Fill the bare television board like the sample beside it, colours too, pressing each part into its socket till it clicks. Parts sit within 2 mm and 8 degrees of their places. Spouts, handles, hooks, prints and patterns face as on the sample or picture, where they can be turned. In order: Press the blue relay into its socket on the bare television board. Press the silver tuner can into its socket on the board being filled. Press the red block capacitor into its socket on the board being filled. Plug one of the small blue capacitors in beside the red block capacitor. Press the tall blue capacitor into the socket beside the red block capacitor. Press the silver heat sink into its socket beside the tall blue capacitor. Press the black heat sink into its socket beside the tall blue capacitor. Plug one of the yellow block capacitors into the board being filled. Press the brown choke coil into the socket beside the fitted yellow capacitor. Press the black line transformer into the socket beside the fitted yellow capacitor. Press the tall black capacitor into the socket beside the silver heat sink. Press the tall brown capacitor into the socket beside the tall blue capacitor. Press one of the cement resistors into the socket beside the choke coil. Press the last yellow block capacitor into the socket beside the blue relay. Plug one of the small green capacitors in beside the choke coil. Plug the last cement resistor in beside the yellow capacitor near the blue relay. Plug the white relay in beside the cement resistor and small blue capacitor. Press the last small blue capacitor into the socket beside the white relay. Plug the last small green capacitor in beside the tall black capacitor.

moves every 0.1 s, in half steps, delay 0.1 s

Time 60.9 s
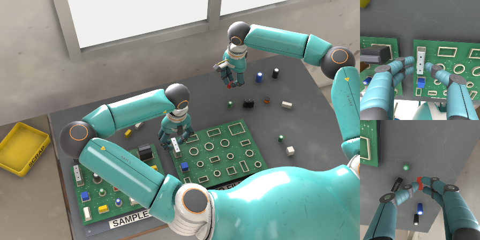C556 R542800491499600501442498582005t500489645i512510647m488512646e611735460 L495802436498600498594503534022t500519644i512480647m488480647e435736393

R483488426500508500500 L432452511501488498500t500503501
R482486428502508501500 L407466516500486500500i500501500m500501500
R482494428500508500500 L393484516500486500500t500497499i500504499m500504499
R482492428499508502500 L392490520500486500500t500499500i500502500m500502500
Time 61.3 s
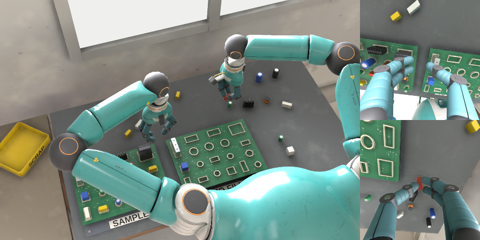C556 R539798475499600503447497585005t500489645i512510647m488512646e612730458 L476794439499600498590502544024t500521645i512480646m488480646e431734381

R482496428499508502500e492482493 L392498520500486500500t500495499i500504499m500504499
R482496428500508500500e490478491 L392502518502486501500t500500501i500499500m500499500
R483498426500508500500e484480491 L390504517502484501500t500501501
R483498426500508500500e480480490 L390508519502484501500
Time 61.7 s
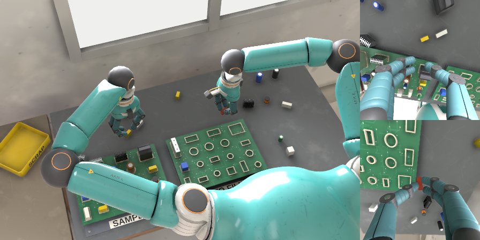C556 R535797459499600503453497588005t500489645i512510647m488512646e610725456 L452794443500600499585501553021t500519645i512482646m488482646e428735372

R482500428500508500500 L392512520502486501500
R482502428500508500500 L392514520500486500500
R482504428499508502500 L392516520500486500500
R482506428499506502500 L396520519501486502500
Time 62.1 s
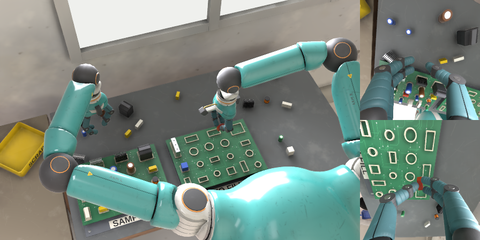C556 R532797443498600504458496591005t500489645i512510647m488512646e604722454 L429797447501600499578500562022t500520645i512481646m488481646e428737372

R482512428500506500500e465488485 L401526516501486502500e502504521
R483518432500508500500e461490484 L410532515502486501500e502508528
R488528444500508500500e464498489 L430536512502486501500
R491534460499508502500 L453538509501486502500
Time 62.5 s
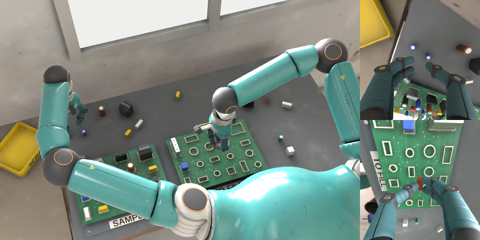C556 R528801429499600505463495593005t500489645i512510647m488512646e596720451 L410803449501600499571500570022t500520645i512481646m488481646e429739378

R494532477499508502500 L477530506501486502500
R498522491500506500500 L493522502502488501500
R500512500 L500512500
hold
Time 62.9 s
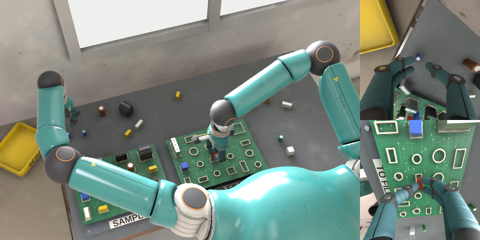C556 R528806426499600505467495594005t500489645i512510647m488512646e593722451 L407808450500600500566500576022t500520645i512481646m488481646e429741379

L500502500
R500500500
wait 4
R501498498
hold
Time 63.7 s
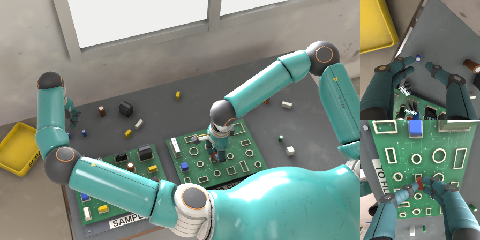C556 R528806426498600505467495594005t500489645i512510647m488512646e593722451 L407809450500600500566500575022t500520645i512481646m488481646e428741379

hold
hold
R500504500498506501500 L498504501
R501506498496512501500 L496510501
R502510499496512501500t500525486i500477488m500479490 L496518501
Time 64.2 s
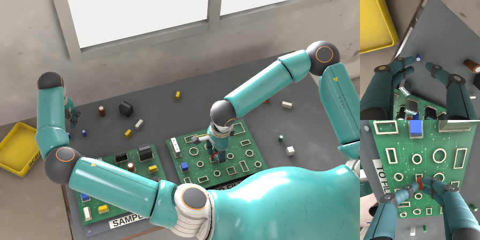C556 R528807426498600504470496595005t500489645i512510647m488512646e594723452 L406809450500600500566500575022t500520645i512481646m488481646e429741379

R502512499496508501500 L496522501t500496500i500503500m500503500
R502514501498504501500 L498522501t500495500i500504500m500504500
R500514500 L500518500t500495500
R500518500 L500512500t500495500i500504500m500504500
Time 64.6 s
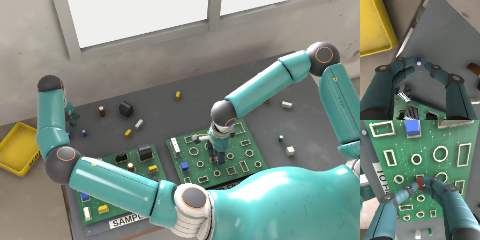C556 R528809425498600501475498597005t500489645i512510647m488512646e594725452 L405813451500600500566500575016t500516645i512483646m488483646e428743380

R501522498 L500508500i500504500m500504500
R501524498 Li500504500m500504500
R501530498t500526485i500478489m500480491 Lt500497499i500501500m500501500
Lt500491496i500505498m500505498
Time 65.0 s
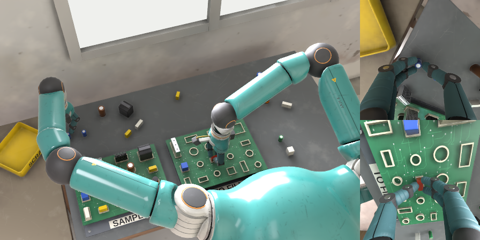C556 R528811425497600502475497597005t500489644i512510646m488512645e594725453 L406815450500600500566500575008t500512646i512487646m488487646e428743380

Lt500486493i500509496m500509496
Lt500488494i500510496m500510496
Lt500490496
Li500510496m500508497
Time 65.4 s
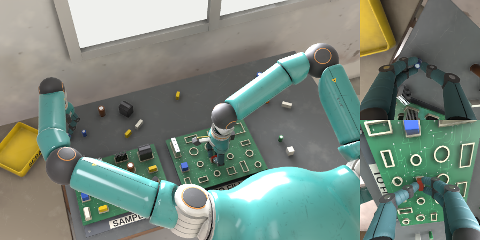C556 R528811425497600502475497597004t500490644i512511646m488513646e593726453 L406815450500600500566500575003t500509644i512488646m488489645e428743380

hold
hold
L497502503t500491496i500509496m500506497
Lt500492497i500508497m500506498
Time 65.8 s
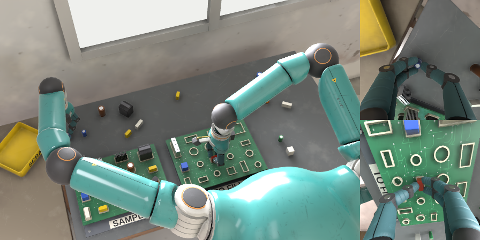C556 R528811425497600502475497597004t500490644i512511646m488513646e593726453 L406815450500600500566500575003t500509644i512488646m488489645e428743380

Lt500493497m500505498
hold
Li500507497
R502520501t500513494i500488496m500489496 L499492502t500494497
R502506501t500501500i500499500m500499500 L502476501m500504498
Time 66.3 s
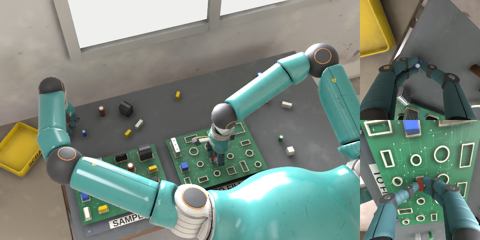C556 R528811425497600502475497597005t500490644i512511646m488513646e594726453 L406815450500600500566500575004t500509644i512488646m488489645e429743380

R500500500t500499500i500501500m500501500 L517460499
R500500500t500498500i500502500m500502500e501494498 L544454492t500493497m500505498
Rt500497500i500503500m500503500 L570454490t500492496i500508497m500506498
R501498498t500494500i500507500m500505500 L588462487498500501500t500491496
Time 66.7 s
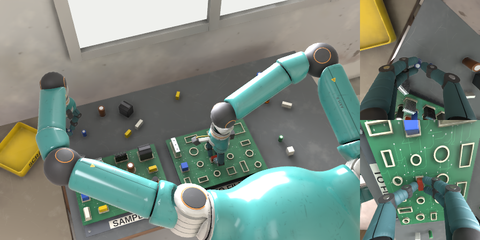C556 R528811425497600501475498597010t500487644i512513647m488515646e594725452 L412806450500600501566500575004t500509644i512488646m488489645e428739376

R500488500t500494501m500505501 L599470484i500509497
R500472500t500495501i500504500m500502501 L603476483
R507460512m500501500 L603480483
R519452535 L603482485498500499500
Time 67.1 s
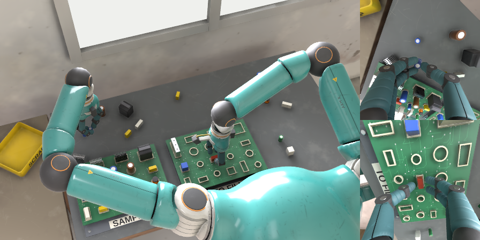C556 R528807425497600501475498597021t500481645i512519647m488520647e596722452 L433800446499600500566501575003t500509644i512488646m488489645e428737372

R530454559t500494500i500505500m500505500 L605486484e505488510
R540466577498498499500 L607488484e506488514
R545478587t500496500 L605490484498500499500t500492497i500508497e508490523
R544484589501498498500 L603492485t500493497m500505498
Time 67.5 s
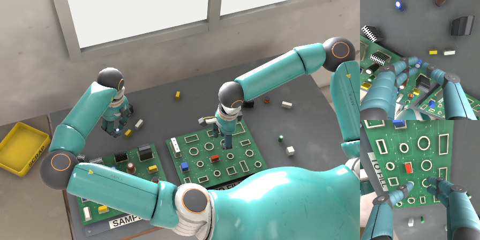C556 R535798439497600501474499597031t500476645i512523647m488523647e609721455 L456796443499600499566502575003t500509644i512488646m488489645e429734375

R546488589501498498500 L605492485
R546492589501498498500 L605494484t500493497
R548494592501498498500e545508503 L605494484499500502500
R546494589501498498500 L603496485e528488561
